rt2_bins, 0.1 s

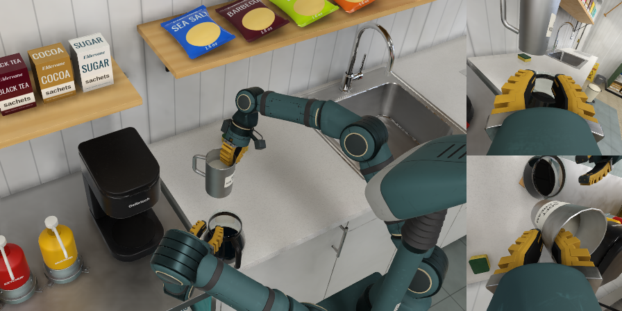R 611 63 283, -10 35 -93, -27 89 37, 3. L 483 197 180, 61 -79 2, -79 -60 6, 29. Camera -364 701 1462, 59 -39 -71, -51 -86 5

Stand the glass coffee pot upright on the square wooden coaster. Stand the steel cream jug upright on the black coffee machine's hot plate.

0 128 128 127 127 126 147 255 140 129 139 128 125 137 176
